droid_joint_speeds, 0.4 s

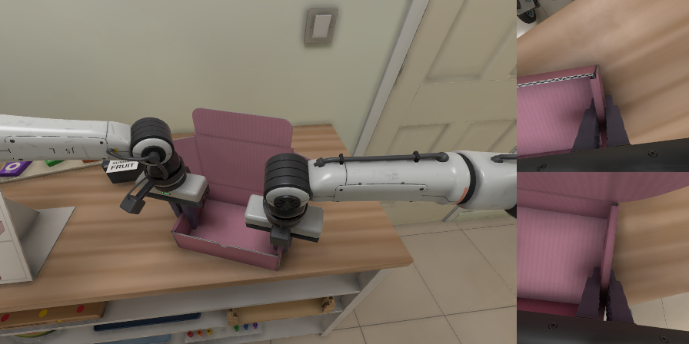R joints 82 16 -97 106 71 -86 -80, 409 -18 17, 17 -4 -99, -15 -99 1, 9. L joints 95 46 -111 108 -95 70 -125, 447 204 16, 7 -1 -100, 15 99 0, 9. Torso joints 388. Base. Head 6 45. Camera 151 8 500, 71 7 -70, 10 -99 0

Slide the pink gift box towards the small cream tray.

[-0.07, -0.40, 0.05, -0.23, 0.02, -0.15, 0.52, 1.00, 0.00, 0.19, 0.00, -0.13, 0.06, -0.02, -0.70, 1.00, 0.000, 0.000, 0.000, 0.000, 0.00, 0.00]
